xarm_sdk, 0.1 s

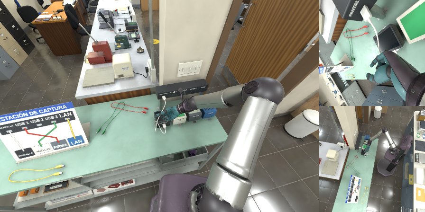R 474 251 1031, -50 87 -7, 42 17 -89, 12, tips 15 28 124, 15 66 125, 6 44 74, -10 40 66, -22 39 59. Base. Camera 18 166 1684, 63 10 -77, 16 -99 0
arm.set_servo_cartesian([474.2, 250.6, 1030.9, -94.4, -26.5, 31.7])
arm.set_gripper_position(102)
arm.move_thumb(14.9, 28.1, 124.0)
arm.move_index(15.5, 65.7, 125.3)
arm.move_middle(6.4, 43.5, 74.4)
arm.move_ring(-10.1, 40.4, 65.5)
arm.move_little(-21.5, 38.9, 59.5)
base.move(0.0, 0.0, 0.0)

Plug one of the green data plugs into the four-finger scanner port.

arm.set_servo_cartesian([445.0, 312.4, 1014.5, -103.1, -39.2, 50.5])
arm.move_thumb(15.0, 28.0, 124.0)
arm.move_index(15.3, 65.9, 125.3)
arm.move_ring(-10.2, 40.1, 66.1)
arm.move_little(-20.9, 39.1, 59.1)
base.move(0.1, 0.1, 0.0)
